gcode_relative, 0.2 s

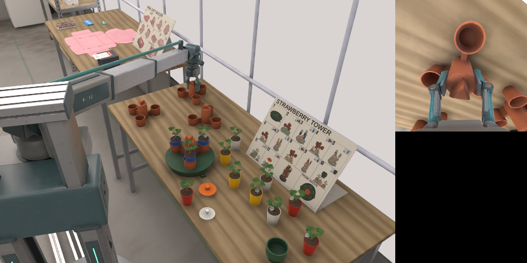R 844 -616 768, 0 0 -100, -66 -75 0, 51. Base. Camera -874 -339 1729, 79 -14 -59, -18 -98 -2

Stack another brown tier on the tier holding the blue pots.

G91 G1 X-21.5 Y7.8 Z29.9 A0.0 B0.0 C2.6 S41.3
